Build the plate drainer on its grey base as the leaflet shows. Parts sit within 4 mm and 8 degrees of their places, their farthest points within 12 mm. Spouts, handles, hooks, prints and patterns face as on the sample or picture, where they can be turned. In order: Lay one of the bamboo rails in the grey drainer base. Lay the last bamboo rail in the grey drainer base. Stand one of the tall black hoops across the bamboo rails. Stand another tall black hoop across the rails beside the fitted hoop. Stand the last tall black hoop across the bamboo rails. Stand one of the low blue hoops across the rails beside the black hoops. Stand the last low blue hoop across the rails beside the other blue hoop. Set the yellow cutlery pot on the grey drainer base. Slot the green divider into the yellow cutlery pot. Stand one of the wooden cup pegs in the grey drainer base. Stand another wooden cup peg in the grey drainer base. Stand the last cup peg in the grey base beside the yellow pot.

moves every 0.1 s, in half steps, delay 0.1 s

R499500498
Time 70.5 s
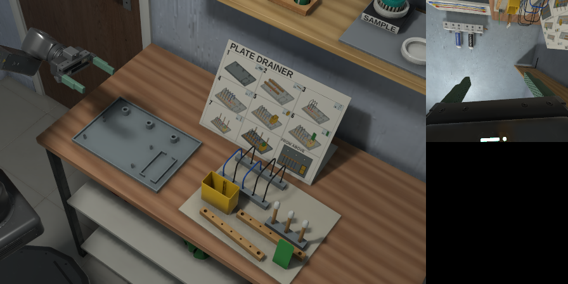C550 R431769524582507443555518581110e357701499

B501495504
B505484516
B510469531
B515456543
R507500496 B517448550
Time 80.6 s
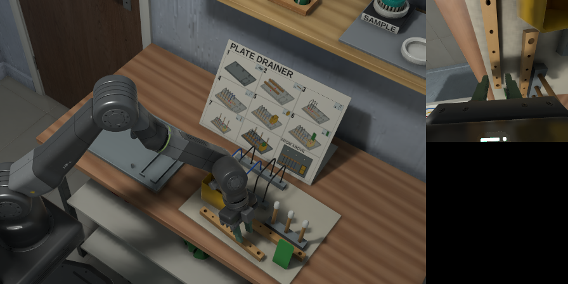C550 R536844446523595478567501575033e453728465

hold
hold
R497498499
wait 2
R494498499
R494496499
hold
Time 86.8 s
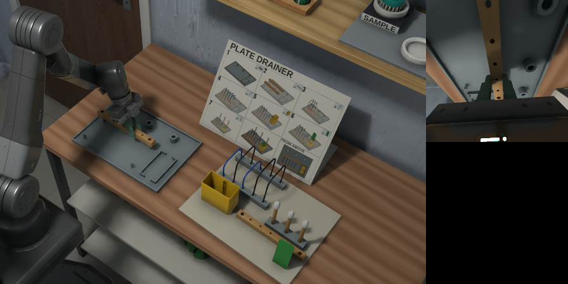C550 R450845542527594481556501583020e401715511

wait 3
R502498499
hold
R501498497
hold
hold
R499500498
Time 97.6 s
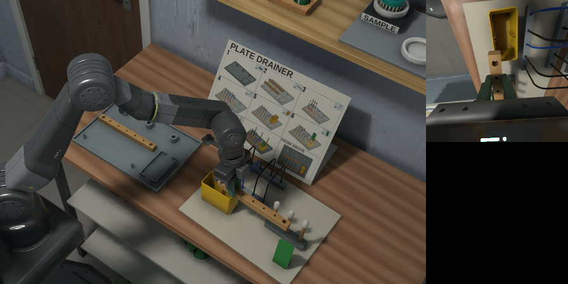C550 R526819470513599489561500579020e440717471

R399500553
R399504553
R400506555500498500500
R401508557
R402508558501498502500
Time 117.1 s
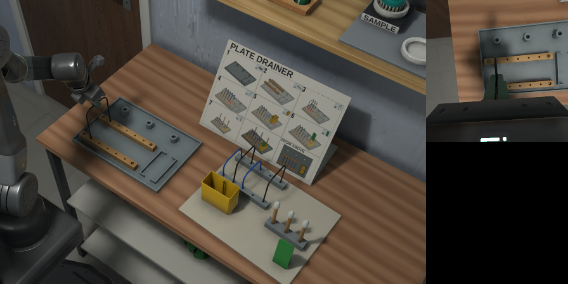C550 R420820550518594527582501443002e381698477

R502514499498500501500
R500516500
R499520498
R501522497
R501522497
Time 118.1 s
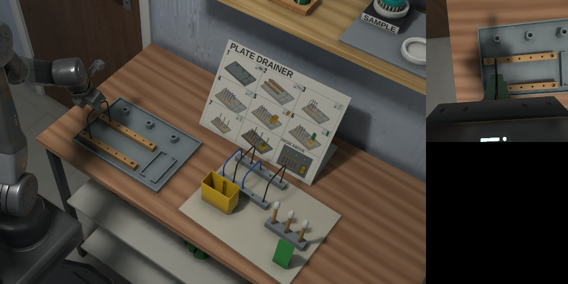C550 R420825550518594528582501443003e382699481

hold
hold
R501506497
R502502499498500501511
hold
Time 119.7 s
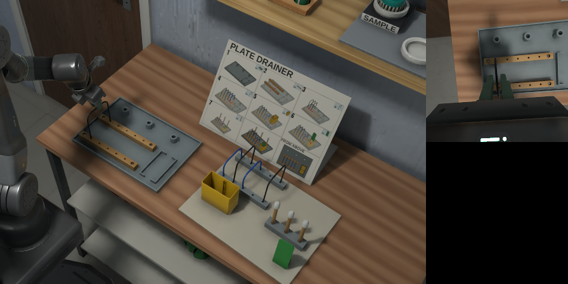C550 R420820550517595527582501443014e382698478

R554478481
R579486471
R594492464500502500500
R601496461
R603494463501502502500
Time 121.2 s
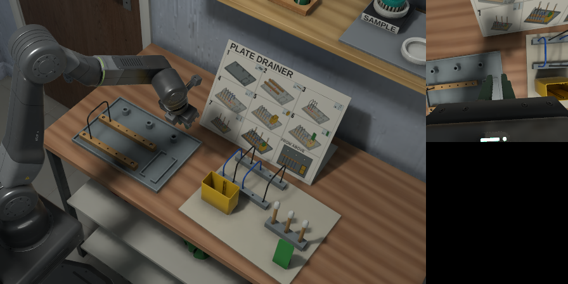C550 R497812523516594529580505440017e414705478

R601492464
R600494462500504500500
R599496461
R598496463500502500500
R592500465503502501500
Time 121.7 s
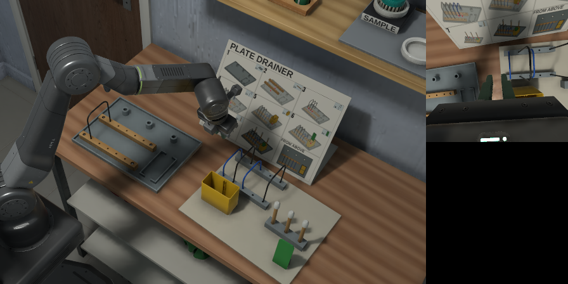C550 R521811514515595529578506438017e429712478

R584506468
R563516475
R542522484
R519520492
R503518498
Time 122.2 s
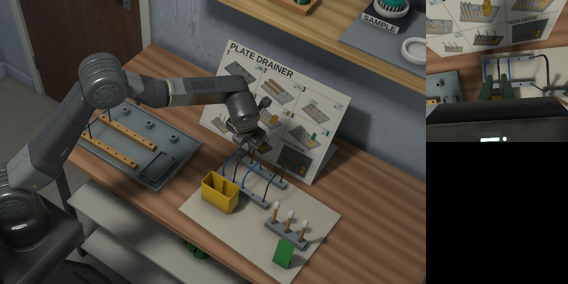C550 R539815507515594530578507438017e445723478

R497508499
R497502499
hold
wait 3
R493498500
hold
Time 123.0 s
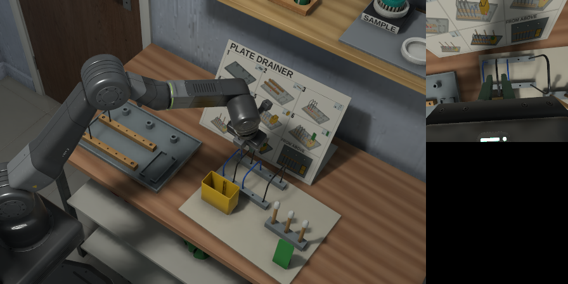C550 R540817507515594530578507438017e446724478

hold
hold
R497506499
R497516499499500498500
R497528499
R496532501499500498500
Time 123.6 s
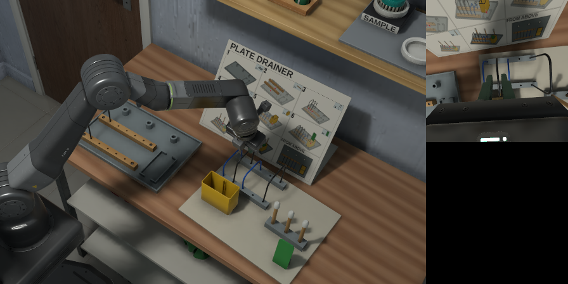C550 R539819507515594529578507438017e446724478

R496528501
R497516499499500498500
R497506499
hold
hold
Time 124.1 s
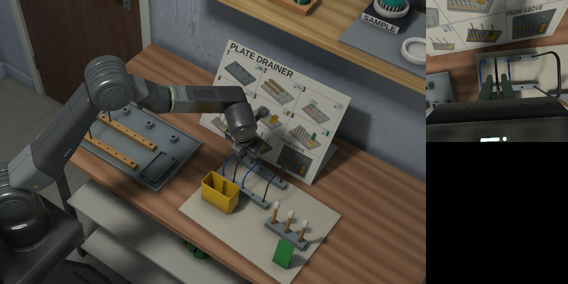C550 R539825507516594529578505438017e447726479

R497496499500500500483
hold
hold
hold
hold
hold
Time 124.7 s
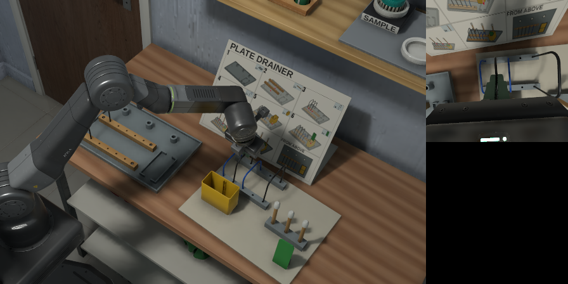C550 R539825507516594528578506438003e447726479

R499488498
R499474498
R499464498
R499456498
R499444498
R498432497
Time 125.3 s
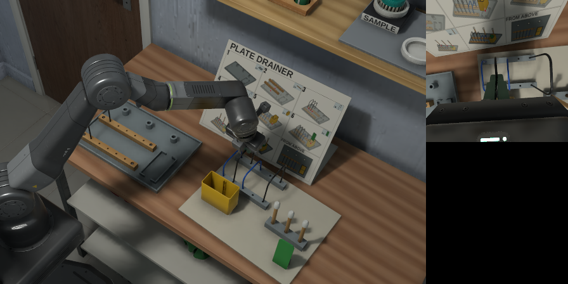C550 R539818507516594528578505438002e446724478

R494428499
R485434503
R457446512499498498500
R428460522
R406472532499498498500
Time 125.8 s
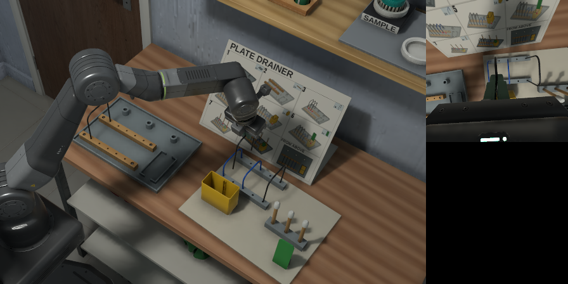C550 R536802508516594528578505438002e438718477

R398486534
R395496534500498500500
R394500535500496500500
R394502535
R394504535497498499500
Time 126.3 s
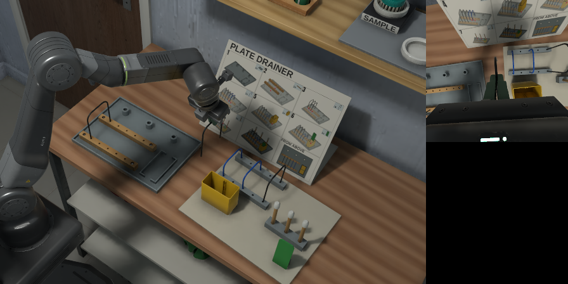C550 R510799517517594528579504439002e418706476

R394506535
R394508535499498498500
R394510535
R395510534500496500500
R395512534
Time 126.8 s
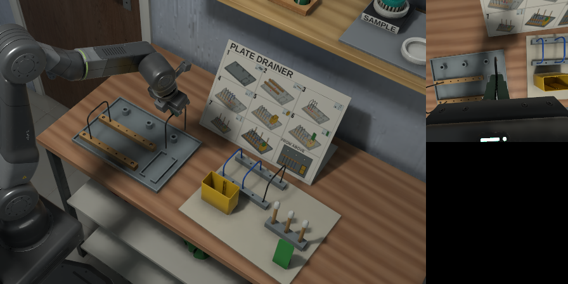C550 R482801526518595527580502440002e400700473

R395514534500498500500
R396514536499498498500
R396516536
R398518534500498500500
R400520533500498500500
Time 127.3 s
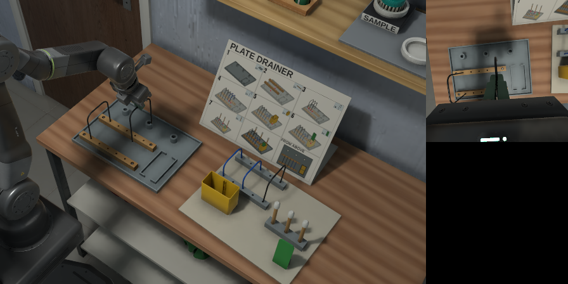C550 R454805536519595526582500442002e387697469

R403524531
R409526529500498500500
R431530522
R452532515
R477530508
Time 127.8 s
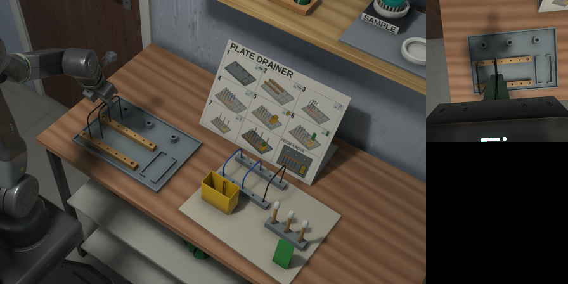C550 R430812543519595526582499443002e382697469

R492522503
R500512500
hold
hold
hold
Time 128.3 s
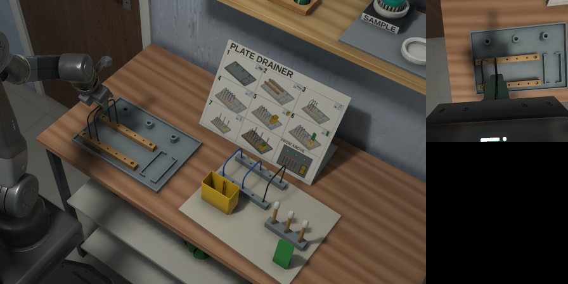C550 R427817545519595526582500443002e382697472

hold
hold
R503500498
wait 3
R502502499
R502506499
R500508500
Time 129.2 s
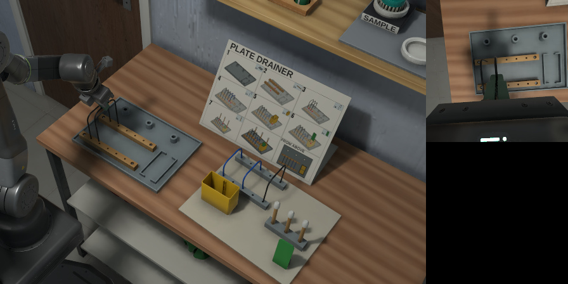C550 R428817545519595526582500443002e382697473

R500510500
R499510498
R499510498
R500510500
R500510500
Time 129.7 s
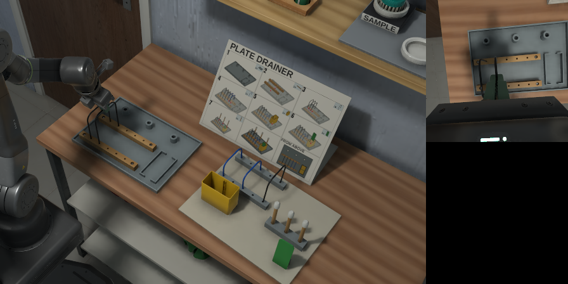C550 R428820545519595526582500443002e383698475

R501512497
R501514497
R501516497
R499518498
R499520498
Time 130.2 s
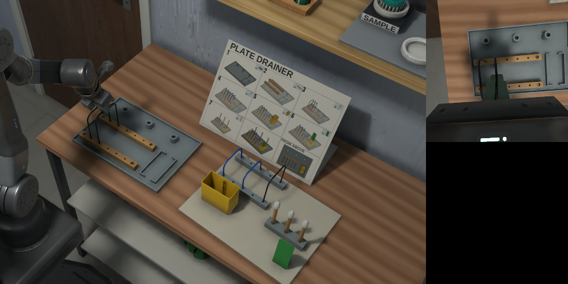C550 R428821545519594527582500443003e384698476

R501520497
R501520497
R501520497
hold
R501512497
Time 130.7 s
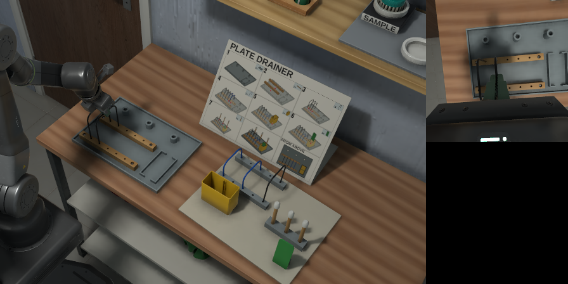C550 R428824545519594527582500443003e384699479

hold
hold
R499506498
R499504498498500501511
R499502498
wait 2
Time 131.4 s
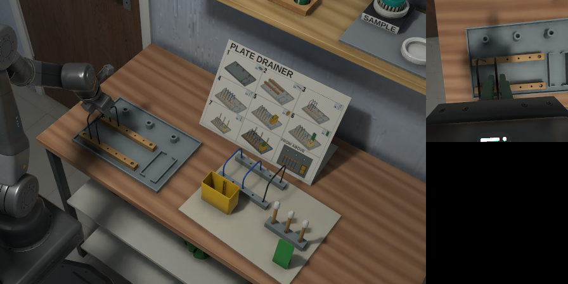C550 R428825545519595527582500443014e385699479

hold
hold
R502486499
R502472499
R503462498
R510462493
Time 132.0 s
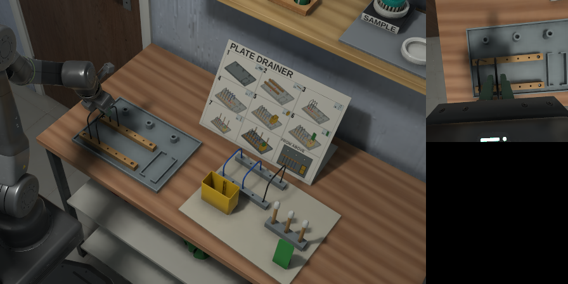C550 R428822545518595526582500443014e384698477

R535466484
R563470472
R587476464
R598482459501502502500
R603486456
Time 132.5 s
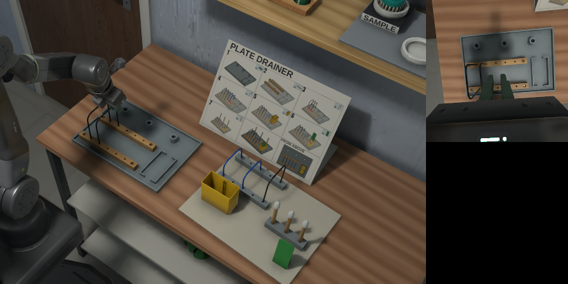C550 R443813539518595527582500443014e386697471

R603490456500502500500
R604492457502502499500
R604492457502502499503
R604492454500502500500
R603494456500504500500
